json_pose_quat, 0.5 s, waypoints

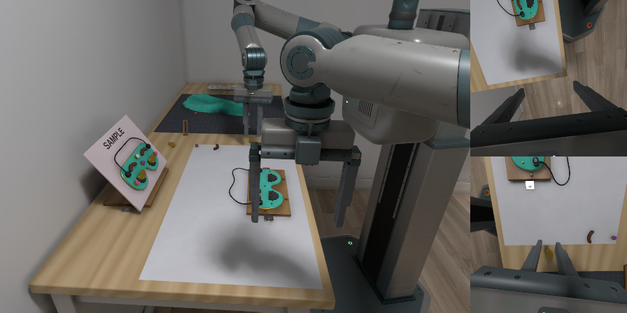R 405 -204 65, 0 1 -100, 93 -37 -1, 35. L 457 424 183, 0 0 -100, -97 24 0, 128. Base. Camera 621 823 516, -13 -88 -47, -99 15 0
{"right": {"position": [0.405, -0.204, 0.065], "rotation": [0.005, -0.827, -0.562, -0.001], "gripper": 0.035}, "left": {"position": [0.457, 0.424, 0.183], "rotation": [0.001, 0.618, -0.786, -0.001], "gripper": 0.128}, "base": [0.000, 0.000, 0.000]}

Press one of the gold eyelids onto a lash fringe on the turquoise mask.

{"right": {"position": [0.399, -0.256, 0.035], "rotation": [0.001, -0.709, -0.705, 0.000]}, "left": {"position": [0.457, 0.423, 0.183], "rotation": [0.001, 0.619, -0.785, -0.001]}}
